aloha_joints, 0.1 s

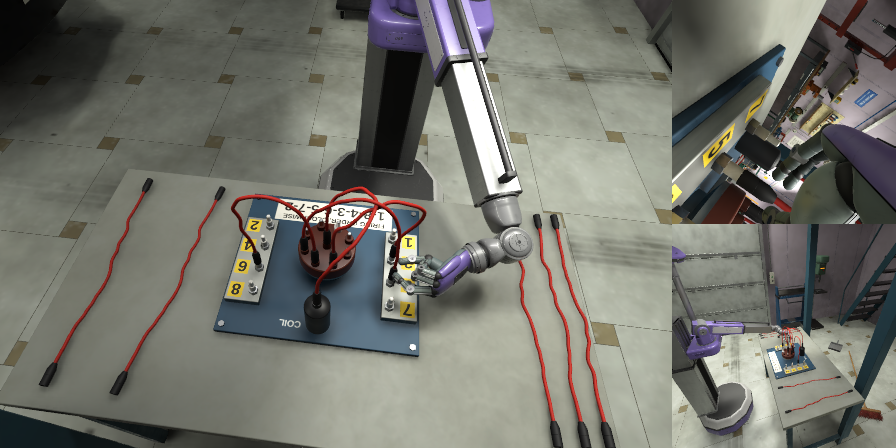R joints -18 70 295 -84 -82 23, 806 10 92, -24 -96 -15, 97 -24 -3, 25, tips 15 28 122, 24 68 123, 7 68 123, -8 30 74, -18 31 65. Torso joints 714. Base. Camera 1218 -94 823, -57 -5 -82, -12 99 2
[-0.313, 1.229, 0.295, -1.469, -1.432, 0.395, 0.27, 0.015, 0.028, 0.122, 0.024, 0.068, 0.123, 0.007, 0.068, 0.123, -0.008, 0.030, 0.074, -0.018, 0.031, 0.065, 0.714, 0.000, 0.000, 0.000]

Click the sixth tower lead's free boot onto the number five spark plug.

[-0.351, 1.250, 0.286, -1.458, -1.409, 0.388, 0.31, 0.015, 0.026, 0.121, 0.023, 0.069, 0.123, 0.006, 0.069, 0.123, -0.008, 0.031, 0.076, -0.017, 0.032, 0.067, 0.715, 0.000, 0.000, 0.000]
